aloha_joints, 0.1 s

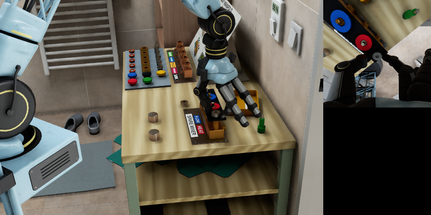R joints 11 32 -16 113 14 37 61, 614 -241 105, 1 0 -100, -12 -99 0, 28, tips 0 -27 175, 30 125 157, 0 24 178, -30 121 160. Torso joints 485. Camera -374 -780 724, 70 53 -47, 58 -82 -6
[0.194, 0.562, -0.271, 1.966, 0.247, 0.640, 1.069, 0.18, 0.000, -0.027, 0.175, 0.030, 0.125, 0.157, 0.000, 0.024, 0.178, -0.030, 0.121, 0.160, 0.485]

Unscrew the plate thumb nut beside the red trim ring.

[0.196, 0.562, -0.269, 1.966, 0.245, 0.640, 1.062, 0.07, 0.000, -0.024, 0.175, 0.030, 0.125, 0.157, 0.000, 0.020, 0.178, -0.030, 0.125, 0.157, 0.485]
